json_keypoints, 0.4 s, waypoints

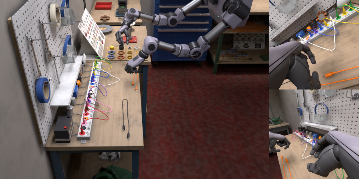R 691 -41 178, -19 68 -71, 87 45 20, 22, tips 15 28 124, 22 66 126, 5 65 125, -11 40 66, -27 38 59. L 669 235 86, -1 1 -100, -100 -8 0, 10, tips 15 -29 108, 22 -64 110, 5 -44 74, -11 -40 66, -27 -38 59. Base. Camera 871 1750 1000, -11 -82 -56, -99 14 0
{"right": {"points": [713.6, -122.8, 262.9, 673.0, -50.3, 173.8, 709.6, -31.4, 182.4], "thumb": [14.9, 28.4, 124.2], "index": [22.1, 65.5, 125.7], "middle": [5.0, 65.5, 125.5], "ring": [-11.3, 40.1, 66.0], "little": [-27.1, 37.7, 59.5]}, "left": {"points": [669.3, 234.4, 206.3, 653.6, 234.0, 86.4, 683.7, 236.4, 86.2], "thumb": [15.5, -28.6, 108.2], "index": [22.4, -64.1, 109.6], "middle": [5.0, -43.6, 73.9], "ring": [-11.3, -40.2, 65.9], "little": [-27.0, -37.6, 59.5]}, "base": [0.0, 0.0, 0.000]}

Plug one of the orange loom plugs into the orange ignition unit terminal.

{"right": {"points": [713.6, -122.9, 262.8, 672.8, -50.5, 173.7, 709.8, -31.4, 182.4], "thumb": [15.0, 27.8, 124.2], "index": [22.4, 65.5, 125.7], "middle": [5.0, 65.5, 125.4], "ring": [-11.3, 40.1, 66.1]}, "left": {"points": [670.2, 235.4, 158.1, 654.6, 234.4, 38.1, 684.9, 237.8, 38.0], "thumb": [15.4, -28.7, 108.2], "index": [22.7, -64.5, 109.6], "middle": [5.0, -43.6, 73.4], "ring": [-11.6, -40.3, 65.1], "little": [-27.3, -37.5, 59.6]}, "base": [-0.1, -0.2, 0.000]}
